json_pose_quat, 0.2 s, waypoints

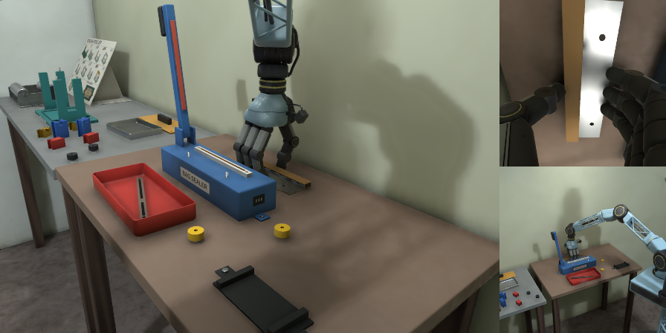R 901 74 25, 0 0 -100, -96 29 0, 54, tips 0 -37 175, 30 40 178, 0 40 178, -30 40 178. Camera 171 -388 355, 76 54 -36, 58 -81 1
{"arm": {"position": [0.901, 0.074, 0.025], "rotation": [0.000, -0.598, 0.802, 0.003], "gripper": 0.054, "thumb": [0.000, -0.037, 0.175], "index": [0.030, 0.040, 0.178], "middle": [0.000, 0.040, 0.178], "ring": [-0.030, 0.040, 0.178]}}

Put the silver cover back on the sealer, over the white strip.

{"arm": {"rotation": [0.002, -0.598, 0.802, 0.001], "gripper": 0.039, "thumb": [0.000, -0.027, 0.173], "index": [0.030, 0.036, 0.177], "middle": [0.000, 0.034, 0.177], "ring": [-0.030, 0.034, 0.177]}}
